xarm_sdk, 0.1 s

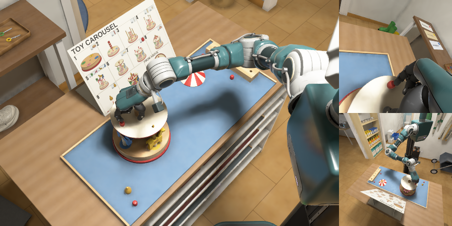R 503 -289 210, 0 0 -100, 100 9 0, 28, tips 15 18 125, 15 77 125, 6 43 74, -10 40 65, -22 39 59. Base. Camera 392 365 1193, -1 -56 -83, -100 2 1
arm.set_servo_cartesian([503.1, -288.9, 210.2, 179.9, 0.1, 95.4])
arm.set_gripper_position(244)
arm.move_thumb(14.8, 17.6, 124.5)
arm.move_index(14.8, 76.6, 125.2)
arm.move_middle(6.1, 43.5, 73.5)
arm.move_ring(-9.7, 39.8, 64.7)
arm.move_little(-21.5, 39.0, 58.6)
base.move(0.0, 0.0, 0.0)

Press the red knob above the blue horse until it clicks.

arm.set_servo_cartesian([500.8, -288.8, 201.7, 180.3, 0.1, 95.4])
arm.set_gripper_position(245)
arm.move_thumb(14.9, 16.8, 123.8)
arm.move_middle(5.8, 43.8, 73.5)
arm.move_ring(-9.7, 39.5, 65.6)
arm.move_little(-21.2, 38.9, 59.3)
base.move(0.1, -0.1, 0.0)
